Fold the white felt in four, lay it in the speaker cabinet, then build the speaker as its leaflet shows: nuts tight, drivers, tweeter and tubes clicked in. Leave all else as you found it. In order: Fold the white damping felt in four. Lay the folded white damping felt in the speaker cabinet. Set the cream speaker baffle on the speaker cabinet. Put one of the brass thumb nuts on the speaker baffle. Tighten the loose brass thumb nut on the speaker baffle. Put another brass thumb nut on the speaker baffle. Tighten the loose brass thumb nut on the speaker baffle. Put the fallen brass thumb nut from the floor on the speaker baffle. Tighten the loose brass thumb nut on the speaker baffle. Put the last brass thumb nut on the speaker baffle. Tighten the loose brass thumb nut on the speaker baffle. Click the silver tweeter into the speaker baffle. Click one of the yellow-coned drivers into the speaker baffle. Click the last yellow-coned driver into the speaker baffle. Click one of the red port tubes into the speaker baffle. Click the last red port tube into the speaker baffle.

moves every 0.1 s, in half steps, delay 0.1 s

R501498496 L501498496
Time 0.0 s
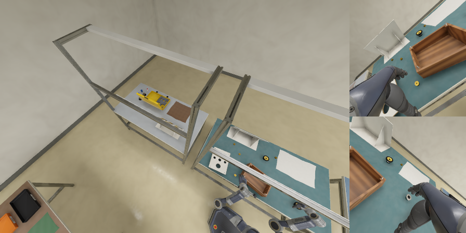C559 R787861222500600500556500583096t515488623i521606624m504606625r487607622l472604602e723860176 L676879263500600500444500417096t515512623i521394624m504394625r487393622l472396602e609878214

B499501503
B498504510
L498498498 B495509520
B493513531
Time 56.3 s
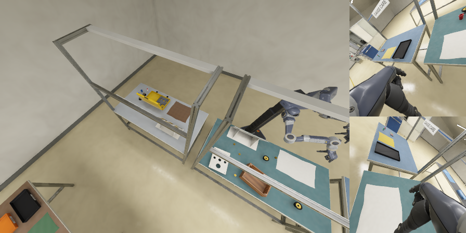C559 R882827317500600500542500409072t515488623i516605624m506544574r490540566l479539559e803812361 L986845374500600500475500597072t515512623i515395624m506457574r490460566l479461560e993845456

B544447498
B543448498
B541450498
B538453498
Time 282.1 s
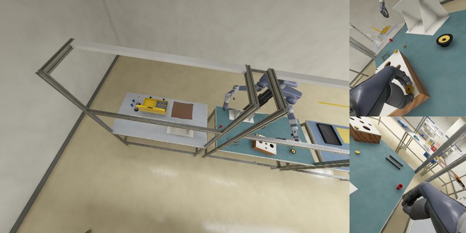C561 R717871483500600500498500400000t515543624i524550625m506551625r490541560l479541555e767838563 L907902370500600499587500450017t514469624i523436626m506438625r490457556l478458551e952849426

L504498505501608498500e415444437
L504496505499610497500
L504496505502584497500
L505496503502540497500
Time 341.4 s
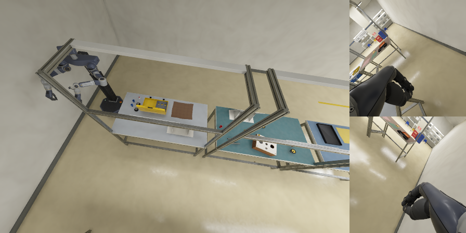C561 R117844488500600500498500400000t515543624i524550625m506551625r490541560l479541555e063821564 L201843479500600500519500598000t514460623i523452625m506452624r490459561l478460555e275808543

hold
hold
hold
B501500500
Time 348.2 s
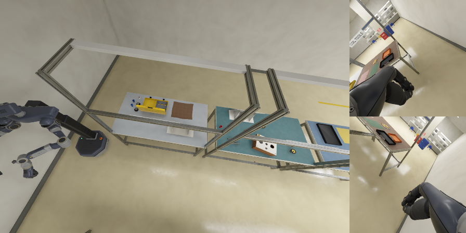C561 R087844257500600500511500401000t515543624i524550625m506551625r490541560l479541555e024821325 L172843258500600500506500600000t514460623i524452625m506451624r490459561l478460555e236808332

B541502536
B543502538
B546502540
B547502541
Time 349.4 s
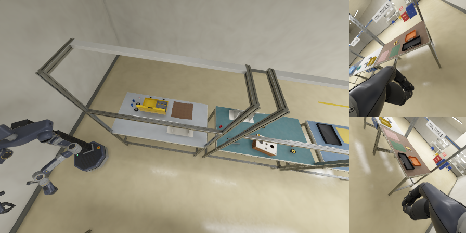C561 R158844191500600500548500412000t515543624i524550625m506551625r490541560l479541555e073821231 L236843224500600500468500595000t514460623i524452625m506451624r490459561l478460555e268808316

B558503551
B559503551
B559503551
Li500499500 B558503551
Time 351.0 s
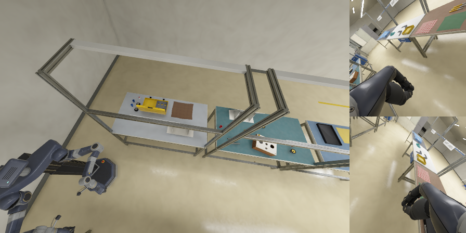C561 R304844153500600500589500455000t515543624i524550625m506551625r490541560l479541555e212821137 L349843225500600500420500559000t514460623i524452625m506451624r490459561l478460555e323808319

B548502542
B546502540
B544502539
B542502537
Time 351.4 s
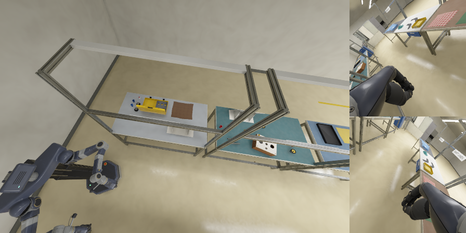C561 R337844157500600500595500467000t515543624i524550625m506551625r490541560l479541555e248821129 L372843234500600500413500549000t514460623i524453625m506451624r490459561l478460555e333808324

B540501535
B538501533
Lt500497499 B536501531
B533502529
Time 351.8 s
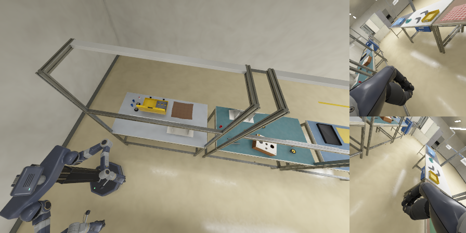C561 R363844163500600500598500478000t515543624i524550625m506551625r490541560l479541555e278821126 L390843244500600500408500539000t514460623i524453625m506451624r490459561l478460555e342808329

B530501527
B528501525
B526501523
B523501520
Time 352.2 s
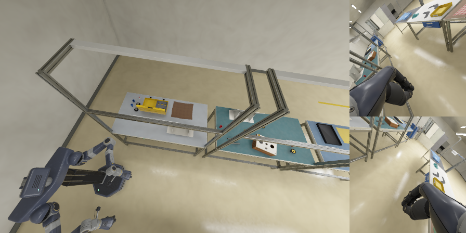C561 R383844170500600500599500486000t515543624i524550625m506551625r490541560l479541555e301821126 L403843253500600500405500531000t514460623i524453625m506451624r490459561l478460555e348808334

B520500517
B517500515
B514500513
B511500510
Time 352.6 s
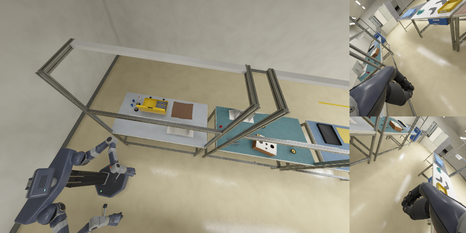C561 R396844176500600500600500492000t515543624i524550625m506551625r490541560l479541555e316821127 L411843259500600500403500526000t514460623i524453625m506451624r490459561l478460555e352808337

B509500507
B506500505
hold
hold
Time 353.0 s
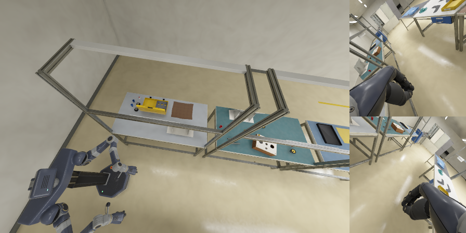C561 R402844178500600500600500494000t515543624i524550625m506551625r490541560l479541555e323821128 L415843262500600500403500523000t514460623i524453625m506451624r490459561l478460555e353808338

hold
hold
B502500500
B505500500
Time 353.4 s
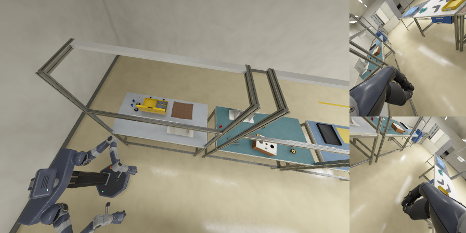C561 R401843178500600500600500494000t515543624i524550625m506551625r490541560l479541555e323821128 L414843262500600500403500523000t514460623i524453625m506451624r490459561l478460555e353808338

B508500500
B511500500
B514500500
B516501500
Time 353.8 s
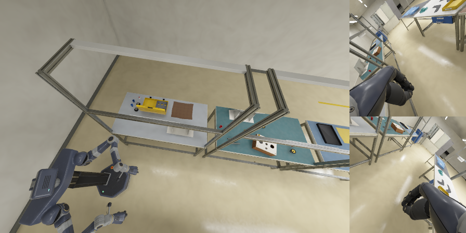C561 R405844178500600500600500494000t515543624i524550625m506551625r490541560l479541555e327821127 L418843262500600500403500523000t514460623i524453625m506451624r490459561l478460555e357808338

B519501500
B522500500
B524500500
B527501500
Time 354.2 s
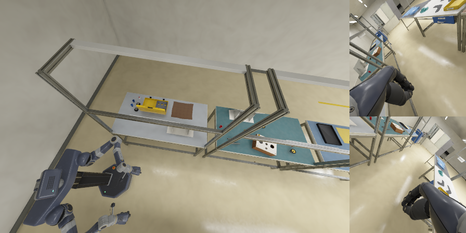C561 R413843177500600500600500494000t515543624i524550625m506551625r490541560l479541555e335821126 L426843261500600500403500523000t514460623i524453625m506451624r490459561l478460555e365808336

B530501500
B532500500
B534500500
B537501500
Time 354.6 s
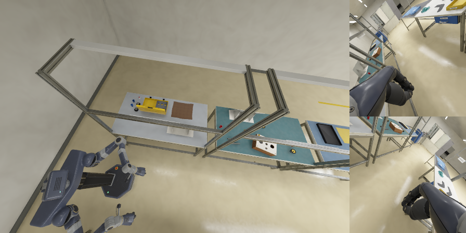C561 R425844175500600500600500494000t515543624i524550625m506551625r490541560l479541555e347821124 L439843259500600500403500523000t514460623i524453625m506451624r490459561l478460555e377808335

B539501500
B541501500
B544500500
B546501500
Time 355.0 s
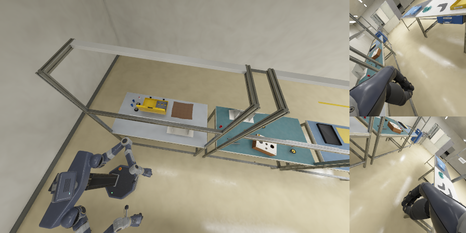C561 R442844173500600500600500494000t515543624i524550625m506551625r490541560l479541555e364821122 L455843257500600500403500523000t514460623i524453625m506451624r490459561l478460555e394808333

B547501500
B548501500
B550500500
B552501500
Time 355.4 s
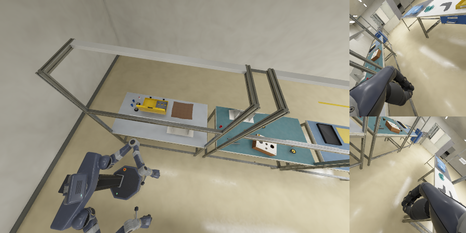C561 R463844170500600500600500494000t515543624i524550625m506551625r490541560l479541555e384821119 L476843254500600500403500523000t514460623i524452625m506451624r490459561l478460555e414808330

Li500498500 B553501500
B554501500
B556501500
B557501500
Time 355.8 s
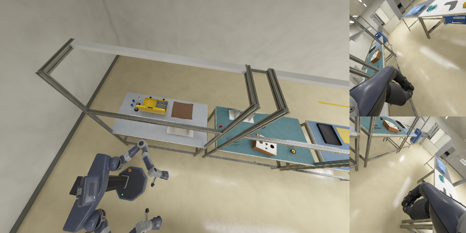C561 R486844167500600500600500494000t515543624i524550625m506551625r490541560l479541555e407821116 L499843251500600500403500523000t514460623i523452625m506451624r490459561l478460555e437808326

B557501500
B557501500
B558501500
B559501500
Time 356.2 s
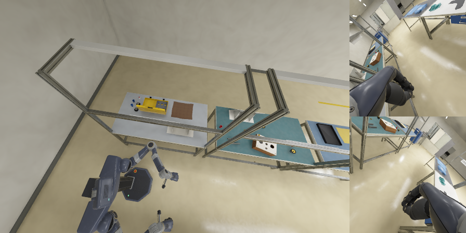C561 R510844163500600500600500494000t515543624i524550625m506551625r490541560l479541555e432821113 L524843247500600500403500523000t514460623i523452625m506451624r490459561l478460555e462808323

B559501500
B559501499
B558501500
B558501500
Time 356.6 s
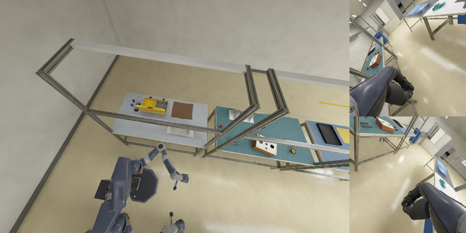C561 R536844160500600500600500494000t515543624i524550625m506551625r490541560l479541555e458821109 L549843244500600500403500523000t514460623i523452625m506451624r490459561l478460555e488808319

B558501500
B558501500
B557501500
B556501500
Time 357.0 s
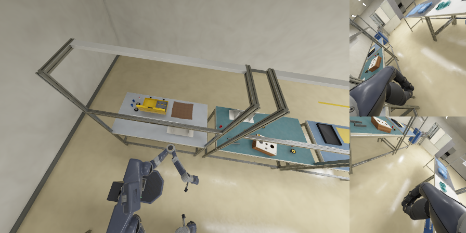C561 R561844156500600500600500494000t515543624i524550625m506551625r490541560l479541555e483821105 L574843240500600500403500523000t514460623i523452625m506451624r490459561l478460555e513808316

B555501500
Lt500498499 B554501500
B553501500
B552501500
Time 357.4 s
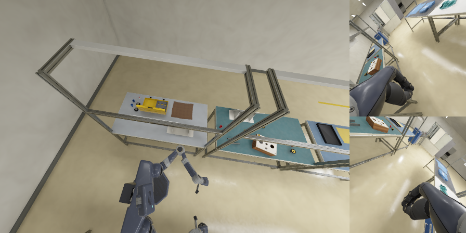C561 R585844153500600500600500494000t515543624i524550625m506551625r490541560l479541555e507821102 L598843237500600500403500523000t514460623i523452625m506451624r490459561l478460555e537808313

B550501500
B548501500
B546500500
B545500500
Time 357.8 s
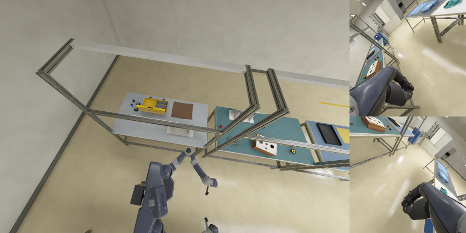C561 R607844150500600500600500494000t515543624i524550625m506551625r490541560l479541555e529821099 L620843234500600500403500523000t514460623i523453625m506451624r490459561l478460555e559808310

B543501500
B541501499
B539501499
B537501500
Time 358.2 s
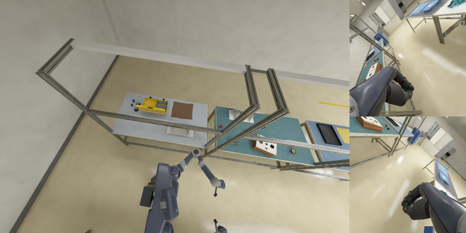C561 R626844147500600500600500494000t515543624i524550625m506551625r490541560l479541555e547821096 L639843231500600500403500523000t514460623i523453625m506451624r490459561l478460555e578808307

B534500500
B531500500
B529501500
B527501500
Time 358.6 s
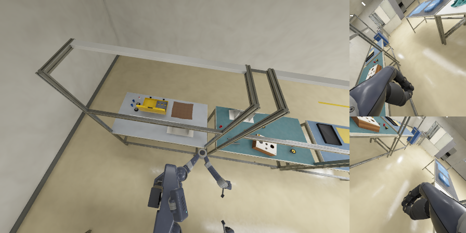C561 R641844145500600500600500494000t515543624i524550625m506551625r490541560l479541555e562821094 L654843229500600500403500523000t514460623i523453625m506451624r490459561l478460555e593808305

B524500500
B521500500
B518500500
B515500500
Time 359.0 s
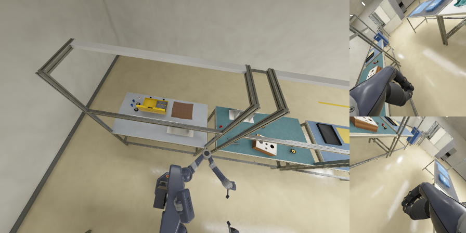C561 R652844143500600500600500494000t515543624i524550625m506551625r490541560l479541555e573821093 L665843227500600500403500523000t514460623i523453625m506451624r490459561l478460555e604808303

B513500500
B510501500
B507501500
B504500500
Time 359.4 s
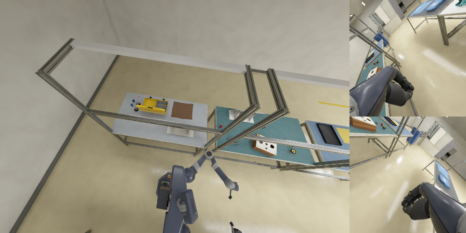C561 R657844142500600500600500494000t515543624i524550625m506551625r490541560l479541555e579821092 L670843226500600500403500523000t514460623i523453625m506451624r490459561l478460555e609808302

hold
B502500500
B504500500
B508500500
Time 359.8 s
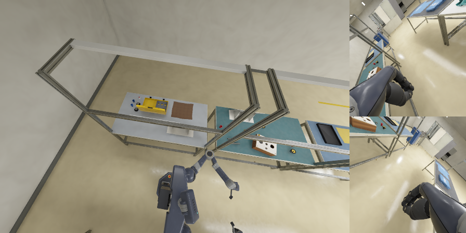C561 R658843142500600500600500494000t515543624i524550625m506551625r490541560l479541555e580821092 L672843226500600500403500523000t514460623i523453625m506451624r490459561l478460555e611808302

B511500500
B514500500
B516500500
B519500499
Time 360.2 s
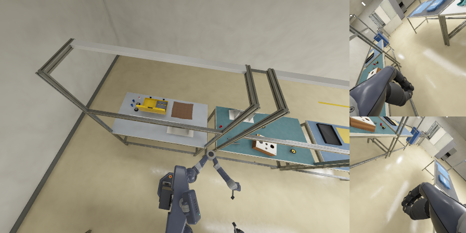C561 R663844142500600500600500494000t515543624i524550625m506551625r490541560l479541555e585821091 L676843226500600500403500523000t514460623i523453625m506451624r490459561l478460555e615808301

B521500499
B524501500
B527501500
B530500499
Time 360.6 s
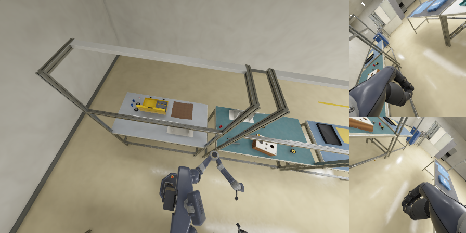C561 R672843140500600500600500494000t515543624i524550625m506551625r490541560l479541555e593821090 L685843224500600500403500523000t514460623i523453625m506451624r490459561l478460555e624808300

B532500499
B534500499
B536501499
B539501499
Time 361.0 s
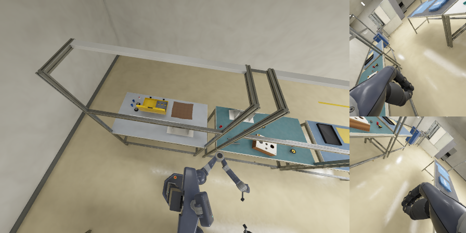C561 R686844138500600500600500493000t515543624i524550625m506551625r490541560l479541555e607821087 L699843222500600500403500524000t514460623i523453625m506451624r490459561l478460555e638808298

B541501499
B543500499
B545500499
Li501497500 B547500499
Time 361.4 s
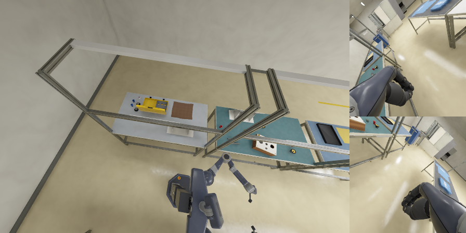C561 R703844135500600500600500493000t515543624i524550625m506551625r490541560l479541555e624821085 L717843219500600500403500524000t514460623i523453625m506451624r490459561l478460555e656808295

B549501499
B550501499
B551501499
B553500499
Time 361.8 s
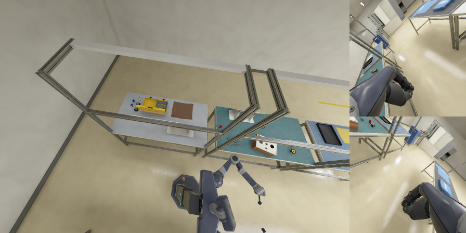C561 R724844131500600500600500493000t515543624i524550625m506551625r490541560l479541555e645821081 L738843215500600500403500524000t514460623i523452625m506451624r490459561l478460555e677808291

B554500499
B555501499
B556501499
B557500499
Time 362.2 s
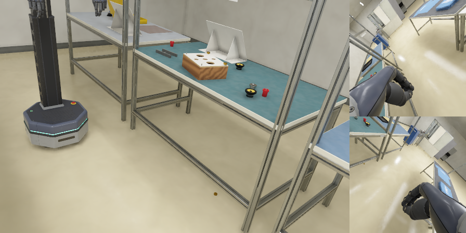C528 R320583661500600500566500425000t515543624i524550625m506551625r490541560l479541555e229560681 L389582712500600500447500585000t514460623i523452625m506451624r490459561l478460555e399547809

B558500499
B559501499
B559501499
B559501499
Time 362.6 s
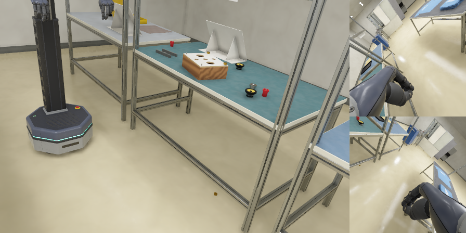C528 R335583641500600500566500425000t515543624i524550625m506551625r490541560l479541555e244560660 L404582691500600500448500585000t514460623i523452625m506451624r490459561l478460555e414547788

B559501498
B558501498
B558500499
B558500499
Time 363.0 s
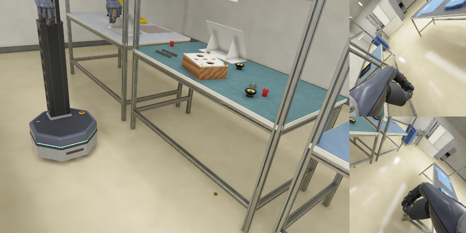C528 R350583620500600500566500425000t515543624i524550625m506551625r490541560l479541555e258560640 L419583670500600500448500586000t514460623i523452625m506451624r490459561l478460555e429547766

B558501499
B558501499
B557500499
B556500499
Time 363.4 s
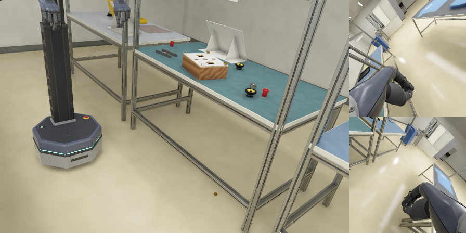C528 R364583599500600500566500425000t515543624i524550625m506551625r490541560l479541555e273560620 L433582649500600500448500586000t514460623i523452625m506451624r490459561l478460555e445547746

B554501499
B553501499
Li500498500 B552500499
Lt500497499 B551500499
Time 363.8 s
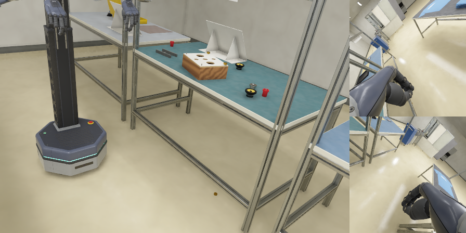C528 R378583580500600500565500424000t515543624i524550625m506551625r490541560l479541555e287560600 L447583629500600500449500586000t514460623i523452625m506451624r490459561l478460555e459547726

B550501499
B548501499
B546500499
B544500499
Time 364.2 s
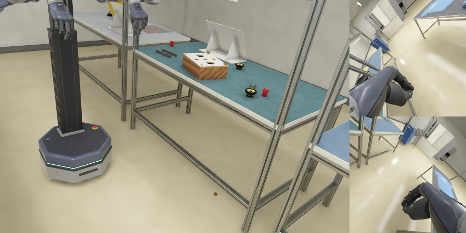C528 R390583562500600500565500424000t515543624i524550625m506551625r490541560l479541555e299560583 L460583611500600500449500586000t514460623i523452625m506451624r490459561l478460555e472547708

B542501499
B540501499
B537500499
B535500499
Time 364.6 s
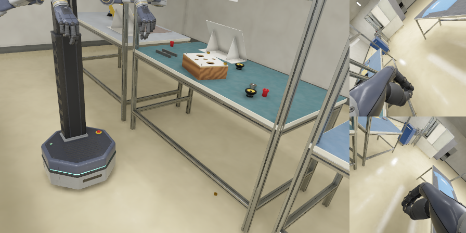C528 R401583547500600500565500424000t515543624i524550625m506551625r490541560l479541555e310560568 L470582595500600500449500586000t514460623i523452625m506451624r490459561l478460555e483547692

B533501499
Li501498500 B531501499
B528500499
B526500500
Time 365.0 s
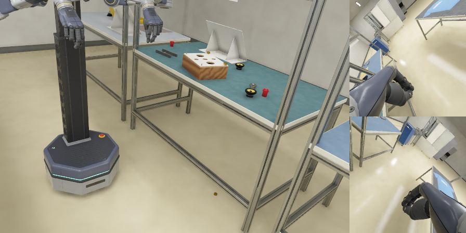C528 R409583534500600500565500424000t515543624i524550625m506551625r490541560l479541555e318560556 L479582583500600500449500586000t514460623i523452625m506451624r490459561l478460555e491547680

B523500500
B520500500
B517500499
B515500499
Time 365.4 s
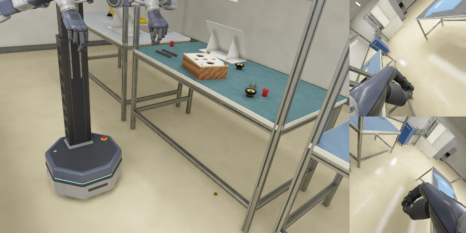C528 R415583526500600500565500424000t515543624i524550625m506551625r490541560l479541555e324560548 L485583575500600500449500586000t514460623i523453625m506451624r490459561l478460555e497547671

B512500500
B509500500
B506500500
hold
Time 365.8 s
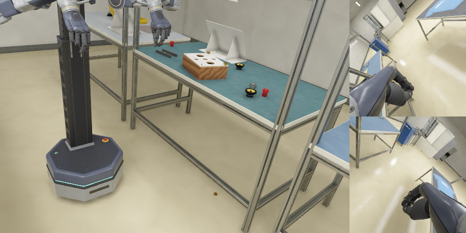C528 R418583521500600500565500424000t515543624i524550625m506551625r490541560l479541555e327560543 L488583570500600500450500586000t514460623i523453625m506451624r490459561l478460555e500547667

hold
hold
R498500502 L498500502
R500506500e504508499 L500506500e499508496
